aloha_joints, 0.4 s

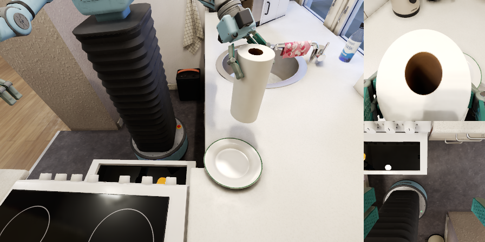R joints 70 0 45 0 -115 0, 553 -211 1126, 0 0 -100, 0 -100 0, 120. L joints 17 63 95 38 -73 36, 475 566 1143, 60 38 -71, 53 -85 -1, 81. Torso joints 488. Camera 914 443 1419, -66 -15 -73, -9 99 -12
[0.302, 1.100, 1.663, 0.663, -1.272, 0.630, 0.67, 1.216, -0.001, 0.793, -0.002, -2.010, 0.000, 1.00, 0.488]

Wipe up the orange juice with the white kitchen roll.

[0.372, 0.981, 1.742, 0.752, -1.304, 0.374, 0.62, 1.215, 0.000, 0.796, 0.000, -2.012, 0.000, 1.00, 0.488]
